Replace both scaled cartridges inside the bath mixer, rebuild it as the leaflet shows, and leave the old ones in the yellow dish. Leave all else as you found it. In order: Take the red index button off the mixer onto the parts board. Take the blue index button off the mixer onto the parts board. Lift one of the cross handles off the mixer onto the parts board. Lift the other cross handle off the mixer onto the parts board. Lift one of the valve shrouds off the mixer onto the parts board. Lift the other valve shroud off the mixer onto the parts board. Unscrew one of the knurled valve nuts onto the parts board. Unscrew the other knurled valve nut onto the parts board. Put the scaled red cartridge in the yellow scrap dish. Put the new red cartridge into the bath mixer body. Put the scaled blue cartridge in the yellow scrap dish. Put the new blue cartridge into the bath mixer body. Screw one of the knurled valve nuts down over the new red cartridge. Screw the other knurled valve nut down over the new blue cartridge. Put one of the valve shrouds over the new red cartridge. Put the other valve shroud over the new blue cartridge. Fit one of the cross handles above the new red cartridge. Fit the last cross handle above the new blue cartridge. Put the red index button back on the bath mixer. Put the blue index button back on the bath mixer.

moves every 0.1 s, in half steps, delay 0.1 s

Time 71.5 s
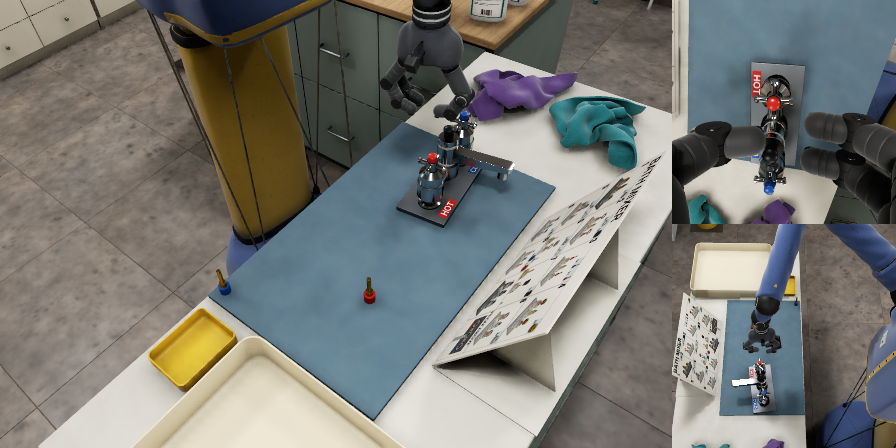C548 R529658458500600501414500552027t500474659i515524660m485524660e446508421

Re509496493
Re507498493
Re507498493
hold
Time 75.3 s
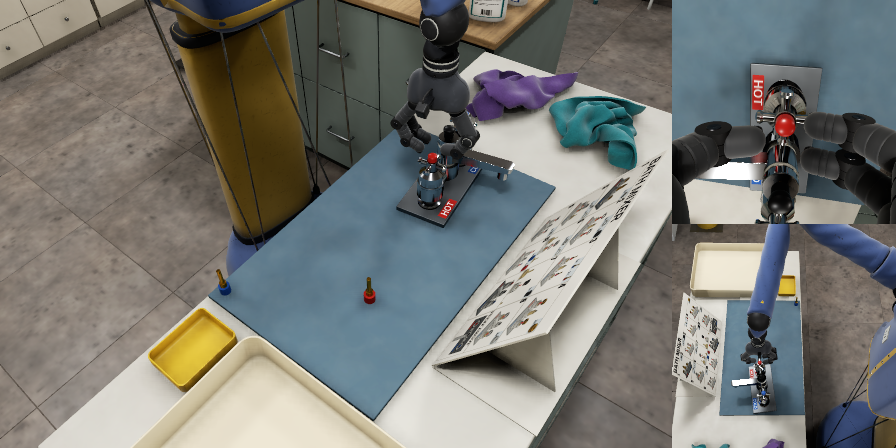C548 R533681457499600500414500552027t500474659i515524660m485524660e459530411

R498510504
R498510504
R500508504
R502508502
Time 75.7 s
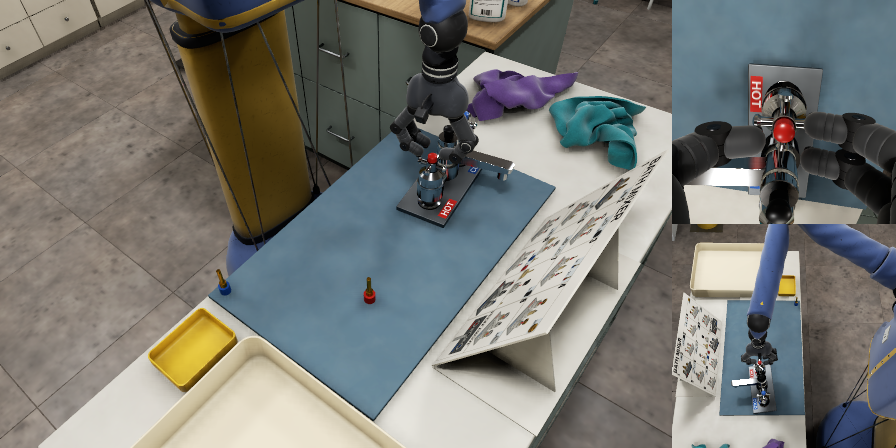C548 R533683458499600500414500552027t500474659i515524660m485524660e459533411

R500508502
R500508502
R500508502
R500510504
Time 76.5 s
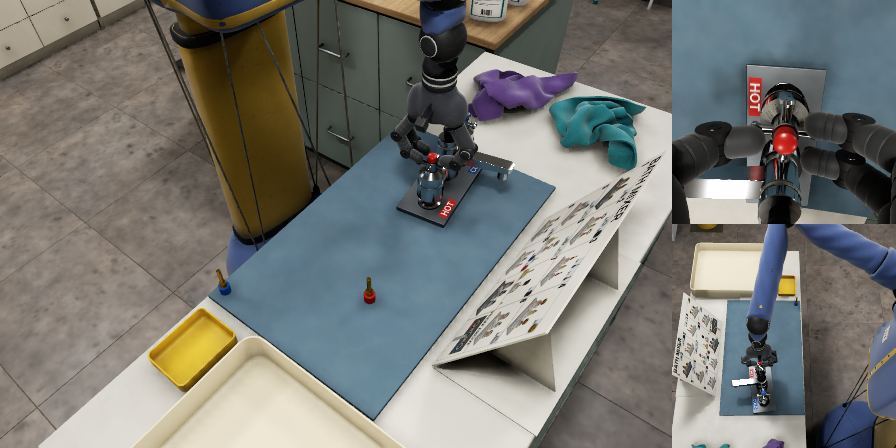C548 R533688458499600500414500552027t500474659i515524660m485524660e461536410

R498504502
R498496504t500499500
hold
R500498502
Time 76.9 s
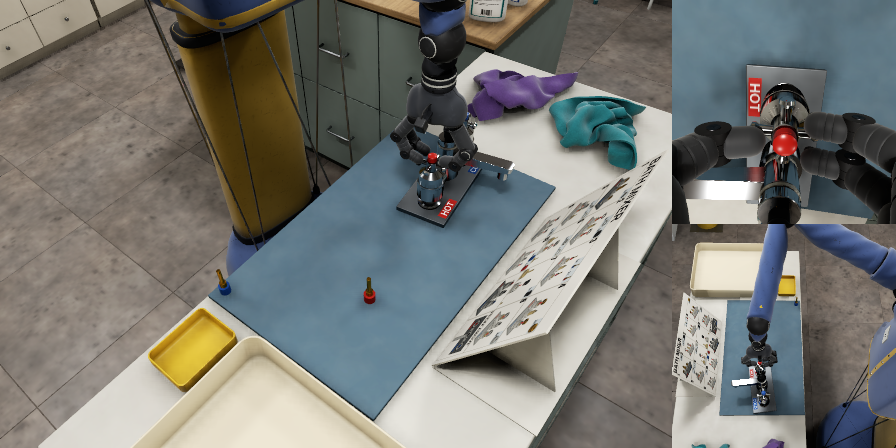C548 R533688458500600500414500552028t500474658i515524660m485524660e461536410

hold
hold
hold
R500492502
R500490500t500500501
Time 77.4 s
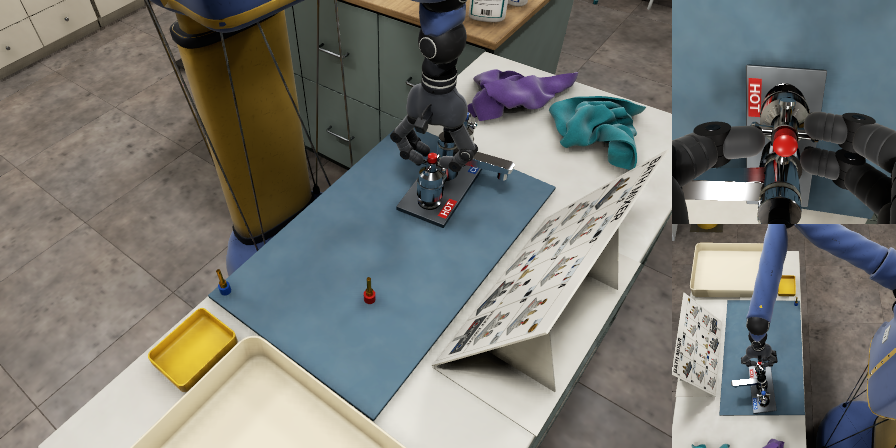C548 R533688457499600500414500552028t500474658i515524660m485524660e461537410

R500492502500502500500
hold
hold
Rt500505499i500496500m500496500
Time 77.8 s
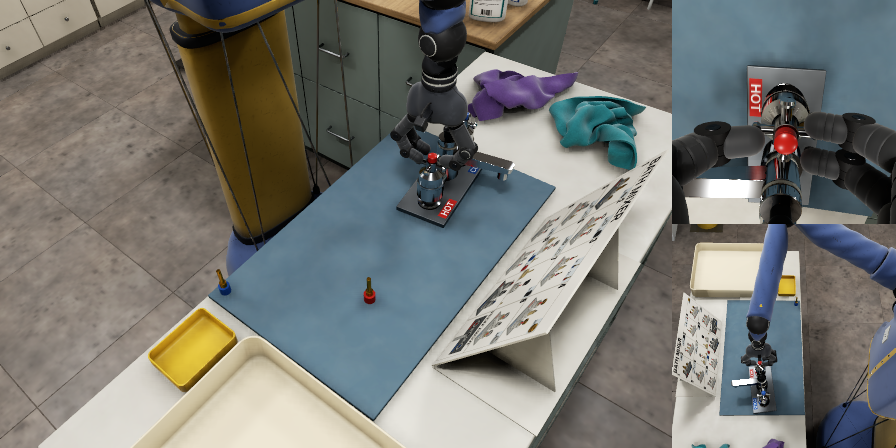C548 R533687457499600500415500553028t500474659i515524660m485524660e460536410

Ri500495500m500495500
Rt500505499i500495500m500495500
Rt500503500i500495500m500495500
Rt500502500i500495500m500495500
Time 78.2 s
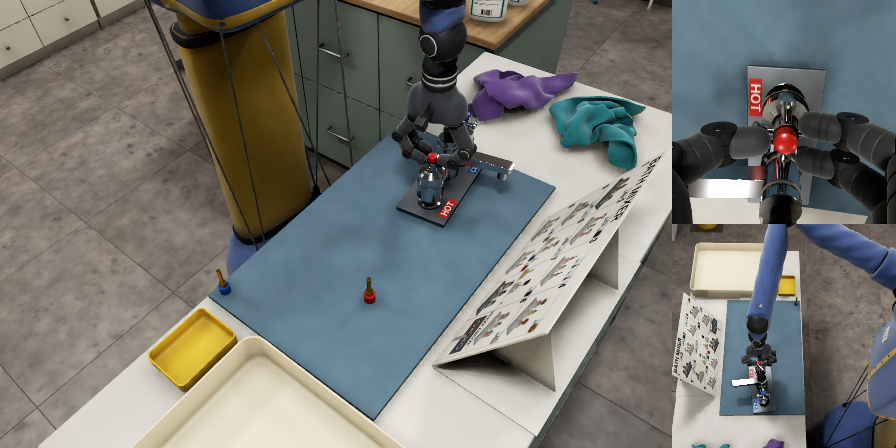C548 R533687457499600500415500553018t500479658i515519660m485519660e460536410

Rt500503500i500495500m500495500
Rt500503500i500495500m500495500
Rt500504500i500495500m500495500
Rt500499500i500495500m500495500
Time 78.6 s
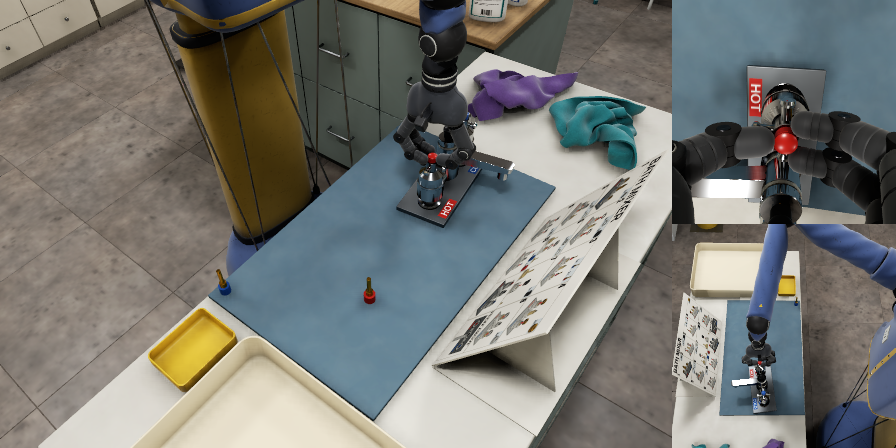C548 R533687457499600500415500553010t500482659i515514660m485514660e460536410

Ri500495500m500499500
R500498502t500501500i500500499
Rt500504499i500500499m500499499
Rt500505498i500499498m500497498
hold
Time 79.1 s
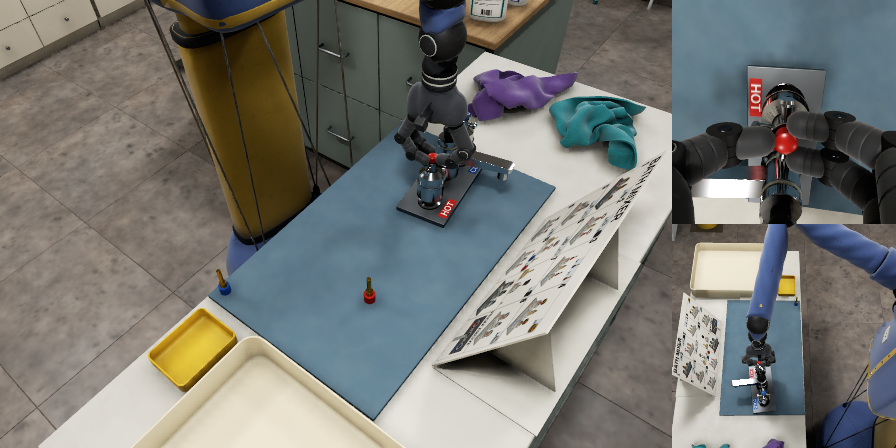C548 R533687457499600500415500553007t500482659i515511660m485512660e460536410

Ri500497499m500496499
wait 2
R500496502
R500494502
hold
R500494504t500504498m500496498
R500492504i500497499
Rt500505498m500495497
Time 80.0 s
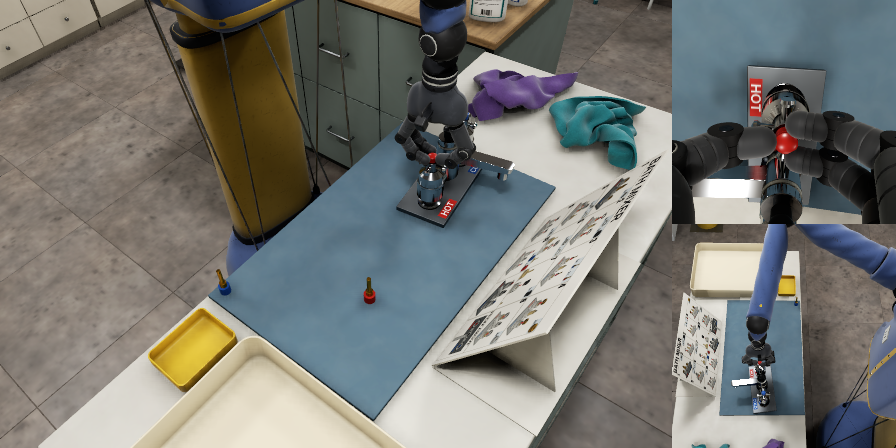C548 R533687457499600500415500553006t500483659i515510660m485512661e460536410

R500492502t500504499m500496498
R500494502t500503499i500498499m500497498
R500490504
R500476504
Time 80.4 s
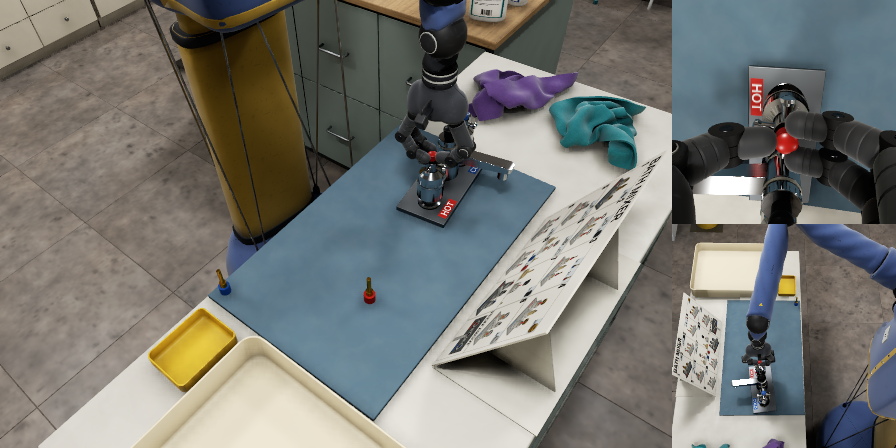C548 R533686457500600500415500553005t500483659i515510660m485511660e459535410

R498464500
R488466483
R478478462
R469506445
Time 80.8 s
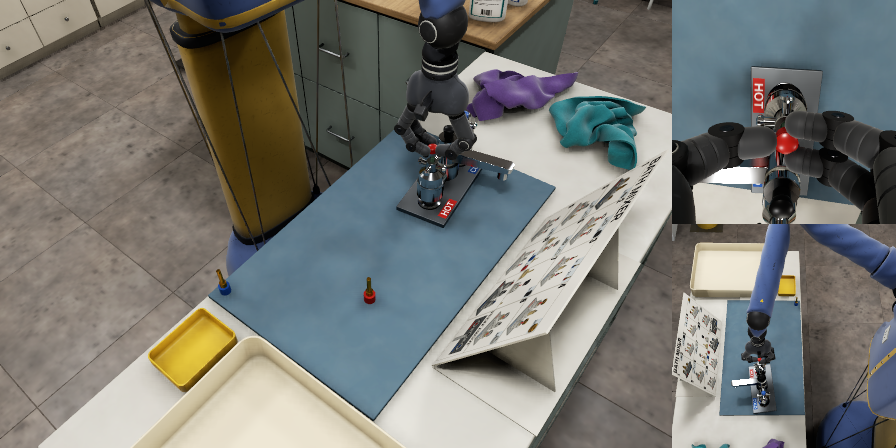C548 R532680455500600500415500553005t500483659i515510660m485512660e456531410

R464536441e440554461
R471564452e456582462
R481584466e484574475
R488590477498500498500e497566484
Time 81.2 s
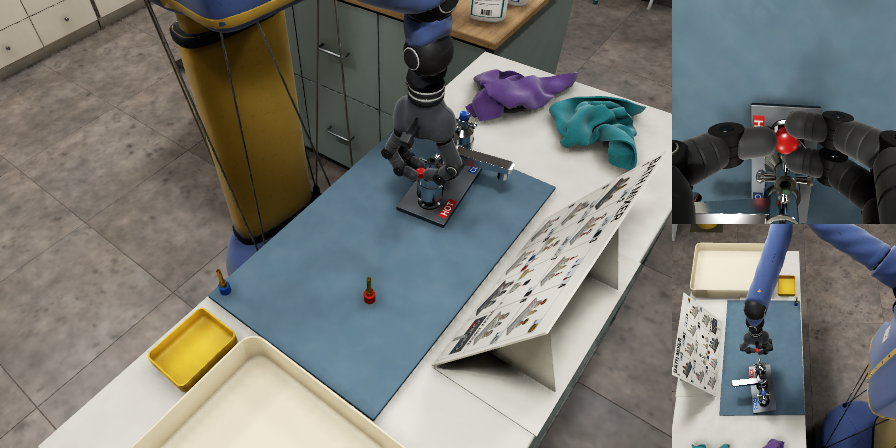C548 R526687443500600500415499552005t500483659i515510660m485512660e445540403

R490588483498500498500t500504498m500496498
R489580485e482586482
R489566485m500495498e464602477
R489550487e462590481
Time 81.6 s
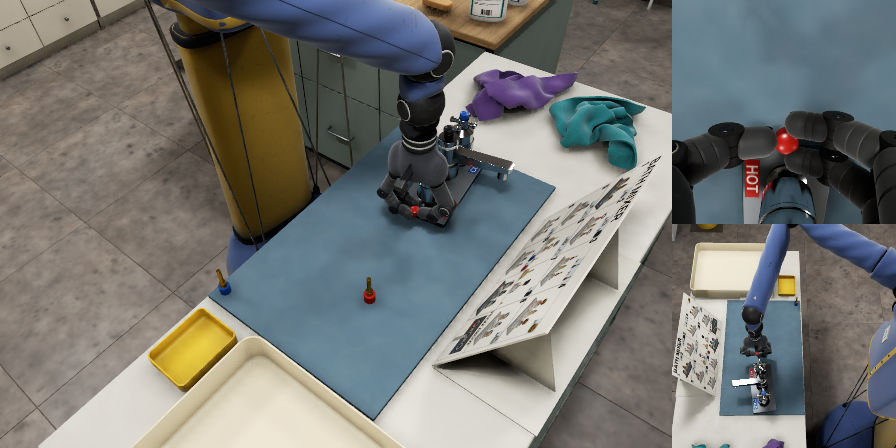C548 R524706438500600500415500553005t500483659i515510660m485512660e445556400

R491536493t500503498i500499499m500497498e481554492
R498518500e496528498
Re496510498
hold
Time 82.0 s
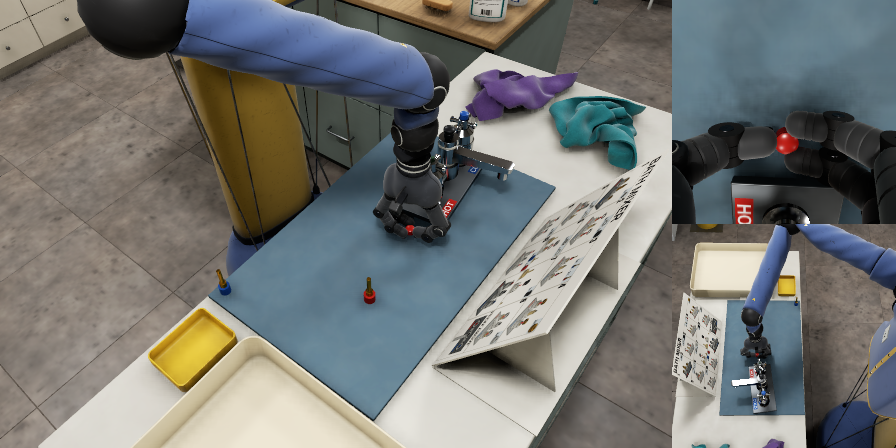C548 R522715436500600500415500553005t500483658i515510660m485512660e440568397

hold
hold
hold
R500500502
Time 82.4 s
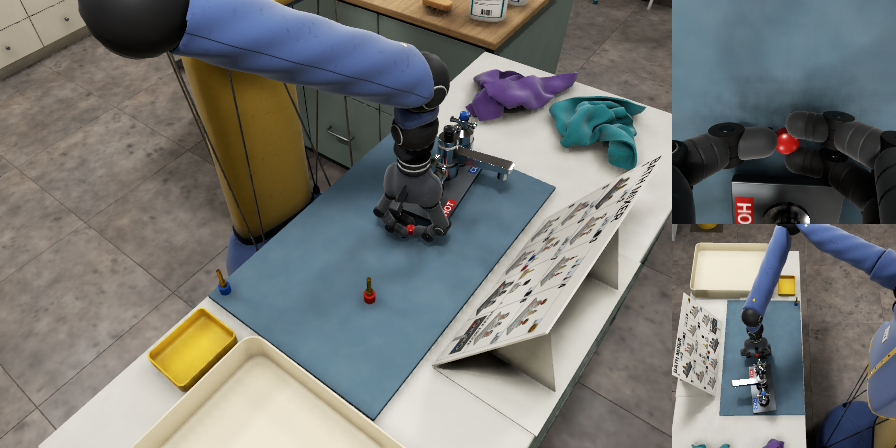C548 R522715436500600500415500553005t500483658i515511660m485512660e440568397

R500504502
R500508504
R500508504
R500508502
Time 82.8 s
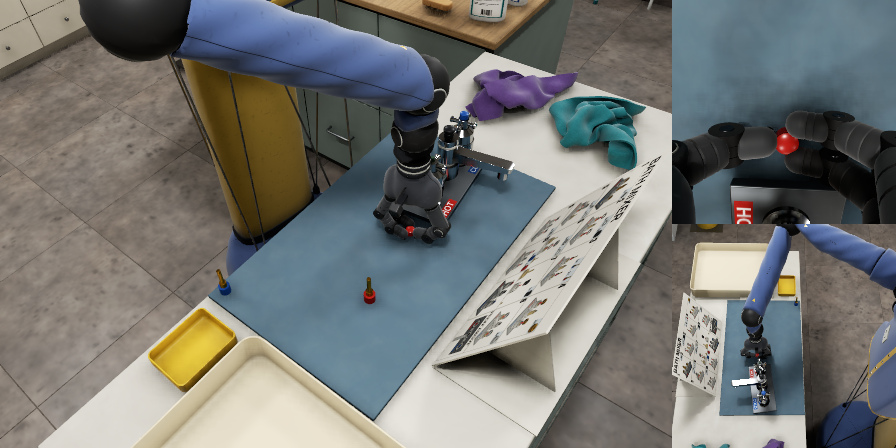C548 R522716436500600500415500553005t500483658i515511660m485512660e440569397

R500506502
R500504502
R500502502
R500502502
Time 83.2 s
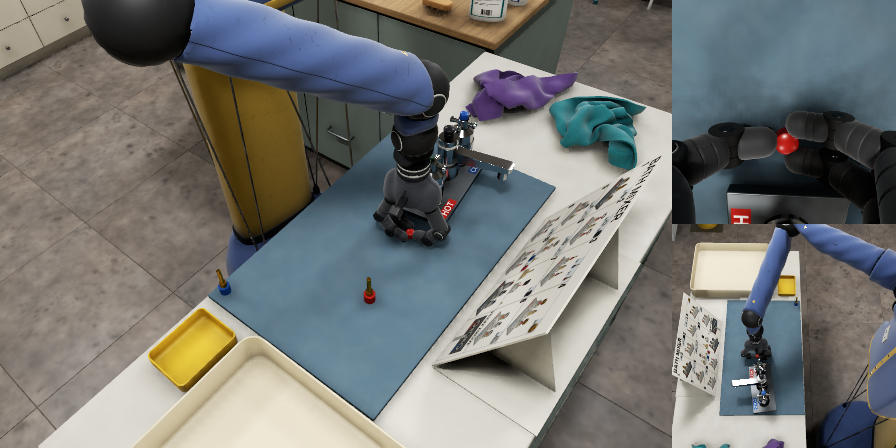C548 R522718436500600500415500553005t500483658i515511660m485512660e440571397

R500504502
R500504502
R500496502i500498500m500496499
hold
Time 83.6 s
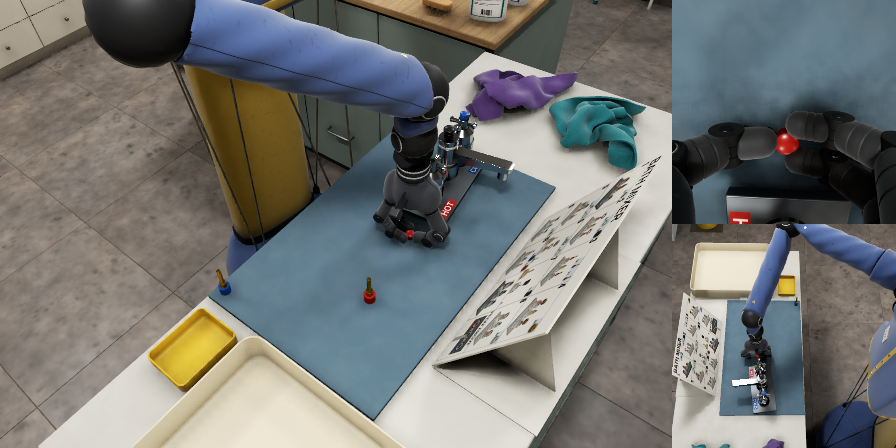C548 R522719436500600500415500553005t500483658i515511659m485512659e440571397

Rm500496498
R500498504
hold
hold
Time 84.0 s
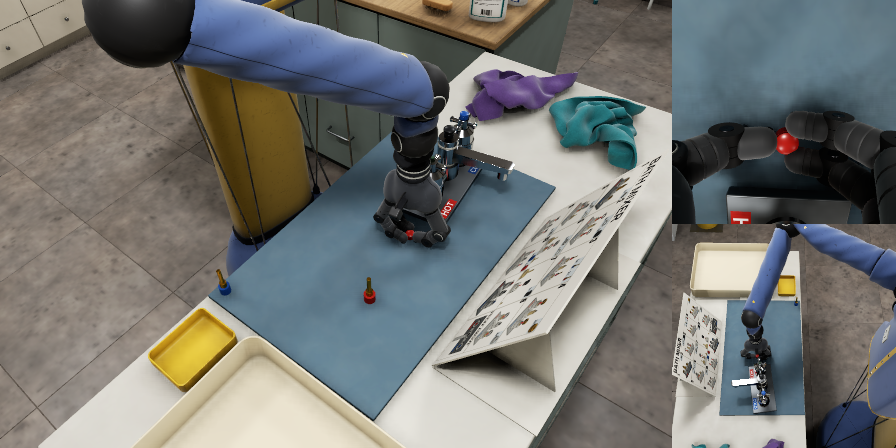C548 R522719436500600500415500553005t500483658i515510660m485512660e440571397

Rt500502499m500497499
Rt500501500i500499500m500499500
Rt500499500i500501500m500501500
Rt500498500i500503500m500503500
